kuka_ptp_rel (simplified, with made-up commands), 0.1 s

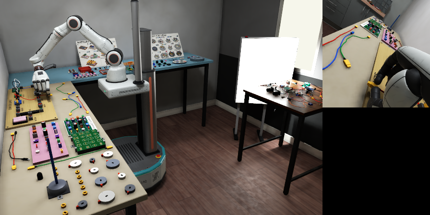R joints 24 40 95 -106 -92 71, 559 -42 882, -3 24 -97, 2 97 24, 0, tips 25 51 154, 26 81 157, 10 63 92, -14 60 82, -31 58 75. Torso joints 529. Base. Camera 618 1889 1516, -41 -83 -39, -89 45 -2

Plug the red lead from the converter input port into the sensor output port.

PTP_REL {A1 1.08, A2 1.67, A3 -1.32, A4 2.91, A5 -4.37, A6 -1.39}
SET_index({index_x 0.1, index_y -1.1, index_z -0.8})
SET_middle({middle_x 0.0, middle_y 0.5, middle_z -1.4})
